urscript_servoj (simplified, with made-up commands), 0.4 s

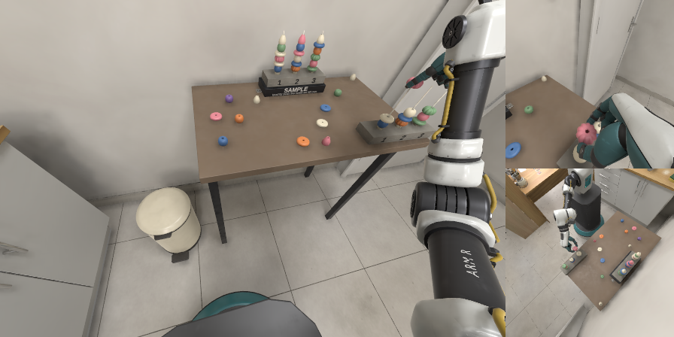R joints 69 51 92 23 -106 66, 569 -577 194, 44 15 -88, 31 -95 0, 19, tips 15 24 124, 15 70 125, 6 45 63, -10 42 56, -22 42 51. Torso joints 138. Base. Head -14 37. Camera 207 -26 409, 59 -19 -79, -24 -97 6
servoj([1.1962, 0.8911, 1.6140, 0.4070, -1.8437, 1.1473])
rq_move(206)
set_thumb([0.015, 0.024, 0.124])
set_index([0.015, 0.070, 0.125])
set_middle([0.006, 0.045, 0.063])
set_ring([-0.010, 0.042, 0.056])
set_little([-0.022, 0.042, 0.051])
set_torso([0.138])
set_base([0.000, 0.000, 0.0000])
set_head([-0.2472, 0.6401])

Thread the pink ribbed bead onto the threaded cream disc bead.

servoj([0.9856, 0.9900, 1.6944, 0.5215, -1.7246, 1.2899])
rq_move(246)
set_thumb([0.016, 0.036, 0.122])
set_index([0.017, 0.059, 0.123])
set_little([-0.021, 0.041, 0.052])
set_base([0.000, 0.000, 0.0002])
